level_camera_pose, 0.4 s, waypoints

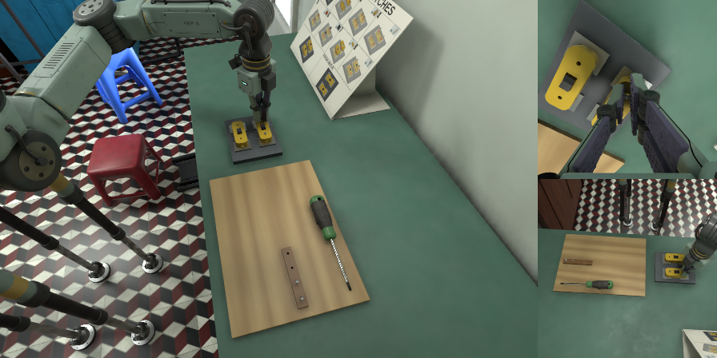R -36 496 574, -1 100 -1, 66 1 75, 6. Camera 552, -2 81 59, 100 2 0
R491624393499600499566501575006

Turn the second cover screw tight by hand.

R492624394500600499599501514000
